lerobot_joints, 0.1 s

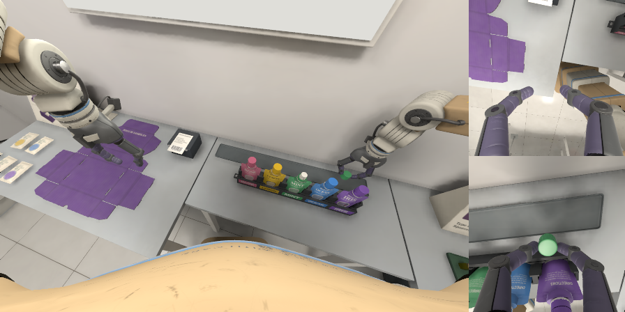R joints 96 55 -122 89 -62 4 -119, 380 -440 107, 0 0 -100, -45 -89 0, 25, tips 0 -20 146, 0 22 147. L joints 136 41 -123 129 -68 25 -103, 311 279 303, 0 0 -100, -11 -99 0, 40, tips 0 28 146, 0 -29 147. Torso joints 587. Base. Head 0 55. Camera 89 -1 646, 57 0 -82, 0 -100 0
{"right_j1.pos": 96.2, "right_j2.pos": 55.0, "right_j3.pos": -122.4, "right_j4.pos": 89.1, "right_j5.pos": -62.2, "right_j6.pos": 3.5, "right_j7.pos": -119.3, "right_grip.pos": 20, "right_thumb_x.pos": 0.0, "right_thumb_y.pos": -19.6, "right_thumb_z.pos": 146.4, "right_index_x.pos": 0.0, "right_index_y.pos": 22.0, "right_index_z.pos": 146.7, "left_j1.pos": 135.9, "left_j2.pos": 40.7, "left_j3.pos": -123.3, "left_j4.pos": 129.1, "left_j5.pos": -67.9, "left_j6.pos": 24.6, "left_j7.pos": -102.8, "left_grip.pos": 32, "left_thumb_x.pos": 0.0, "left_thumb_y.pos": 28.4, "left_thumb_z.pos": 146.2, "left_index_x.pos": 0.0, "left_index_y.pos": -28.5, "left_index_z.pos": 146.7, "t1.pos": 587.1, "forward.pos": 0.0, "left.pos": 0.0, "turn_left.pos": 0.0, "pan.pos": 0.1, "tilt.pos": 55.0}

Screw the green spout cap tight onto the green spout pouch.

{"right_j1.pos": 101.4, "right_j2.pos": 51.9, "right_j3.pos": -122.7, "right_j4.pos": 98.6, "right_j5.pos": -65.2, "right_j6.pos": 3.1, "right_j7.pos": -130.9, "right_grip.pos": 8, "right_thumb_x.pos": 0.0, "right_thumb_y.pos": -12.9, "right_thumb_z.pos": 144.5, "right_index_x.pos": 0.0, "right_index_y.pos": 11.6, "right_index_z.pos": 143.9, "left_j1.pos": 135.8, "left_j2.pos": 40.7, "left_j3.pos": -123.3, "left_j4.pos": 129.1, "left_j5.pos": -67.9, "left_j6.pos": 24.5, "left_j7.pos": -102.8, "left_grip.pos": 32, "left_thumb_x.pos": 0.0, "left_thumb_y.pos": 28.2, "left_thumb_z.pos": 146.2, "left_index_x.pos": 0.0, "left_index_y.pos": -28.4, "left_index_z.pos": 146.7, "t1.pos": 587.3, "forward.pos": 0.0, "left.pos": 0.0, "turn_left.pos": 0.0, "pan.pos": 0.1, "tilt.pos": 54.9}
